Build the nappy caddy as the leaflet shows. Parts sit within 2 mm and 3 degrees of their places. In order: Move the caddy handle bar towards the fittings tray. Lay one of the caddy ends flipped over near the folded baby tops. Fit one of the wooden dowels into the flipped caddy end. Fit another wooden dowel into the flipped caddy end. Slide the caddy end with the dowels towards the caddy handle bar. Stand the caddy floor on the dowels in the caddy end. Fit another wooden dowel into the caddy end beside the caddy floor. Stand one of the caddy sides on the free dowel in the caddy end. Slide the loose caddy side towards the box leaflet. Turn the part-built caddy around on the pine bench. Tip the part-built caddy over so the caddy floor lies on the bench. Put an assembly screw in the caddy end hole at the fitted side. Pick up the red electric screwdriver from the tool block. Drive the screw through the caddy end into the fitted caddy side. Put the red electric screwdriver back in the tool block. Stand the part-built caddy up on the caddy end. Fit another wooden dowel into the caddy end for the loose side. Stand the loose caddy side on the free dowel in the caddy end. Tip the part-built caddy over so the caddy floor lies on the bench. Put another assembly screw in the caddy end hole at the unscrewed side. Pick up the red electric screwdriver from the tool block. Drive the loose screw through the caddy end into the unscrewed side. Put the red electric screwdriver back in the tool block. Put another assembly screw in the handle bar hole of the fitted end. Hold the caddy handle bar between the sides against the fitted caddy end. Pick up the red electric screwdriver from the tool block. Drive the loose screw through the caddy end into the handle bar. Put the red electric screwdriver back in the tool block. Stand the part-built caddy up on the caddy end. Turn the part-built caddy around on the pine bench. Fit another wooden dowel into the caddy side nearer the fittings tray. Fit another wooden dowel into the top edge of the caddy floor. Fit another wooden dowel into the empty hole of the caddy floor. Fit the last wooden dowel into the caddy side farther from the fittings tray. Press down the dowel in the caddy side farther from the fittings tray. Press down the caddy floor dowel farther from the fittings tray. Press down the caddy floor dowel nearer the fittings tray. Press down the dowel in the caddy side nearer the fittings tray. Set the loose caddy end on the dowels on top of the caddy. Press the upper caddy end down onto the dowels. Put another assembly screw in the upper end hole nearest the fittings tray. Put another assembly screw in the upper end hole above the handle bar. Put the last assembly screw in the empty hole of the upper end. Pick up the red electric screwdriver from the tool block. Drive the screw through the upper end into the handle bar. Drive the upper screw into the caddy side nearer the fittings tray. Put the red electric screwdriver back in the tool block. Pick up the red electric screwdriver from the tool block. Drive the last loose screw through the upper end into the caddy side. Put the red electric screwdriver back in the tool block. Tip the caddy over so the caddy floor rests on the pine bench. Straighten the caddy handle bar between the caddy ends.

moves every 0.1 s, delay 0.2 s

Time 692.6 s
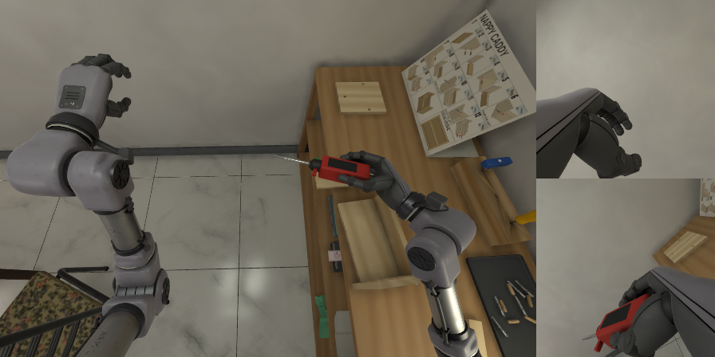C566 R541620305405516526529518594035t515521624i523571625m505571626r487571622l468565610e591644195 L424590338497568574490573433036t515479624i523428626m505427625r487427622l466427609e427643243 E500566

B500500498
B498501492
B496502483
B494503474
B493503465
B491504457
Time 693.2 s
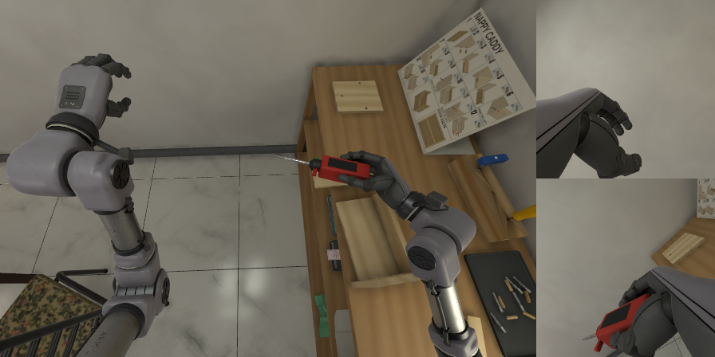C566 R541620306405516526529518594035t515521624i523571625m505571626r487571622l468565610e591644194 L424590339497568574490573433036t515479624i523428626m505427625r487427622l466427609e428643244 E500566

B489506448
B487507441
B486508434
B485508428
B484508424
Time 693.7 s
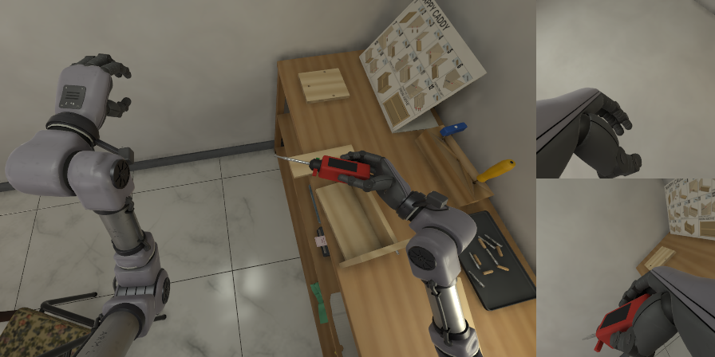C566 R541620306405516526529518594035t515521624i523571625m505571626r487571622l468565610e591644192 L424590339497568574490573432036t515479624i523428626m505427625r487427622l466427609e428643244 E500566

B483509420
B482510416
B482510413
B482510413
B482510413
